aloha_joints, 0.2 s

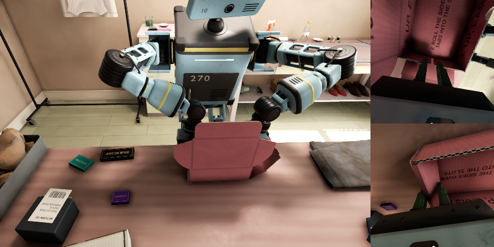R joints 127 25 -124 119 -111 68 -83, 447 -124 48, 28 -11 -95, -2 99 -12, 25. L joints 129 33 -120 113 -87 56 -14, 448 115 76, 3 -15 -99, -100 -1 -3, 24. Torso joints 421. Base. Camera 1044 -179 687, -79 5 -61, 5 100 1
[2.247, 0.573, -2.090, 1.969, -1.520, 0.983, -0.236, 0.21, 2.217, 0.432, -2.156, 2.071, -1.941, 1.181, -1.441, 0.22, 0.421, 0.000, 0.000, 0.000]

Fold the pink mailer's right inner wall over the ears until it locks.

[2.236, 0.564, -2.096, 1.957, -1.519, 0.983, -0.239, 0.23, 2.195, 0.498, -2.170, 2.084, -1.991, 1.120, -1.458, 0.13, 0.420, 0.000, 0.000, 0.000]
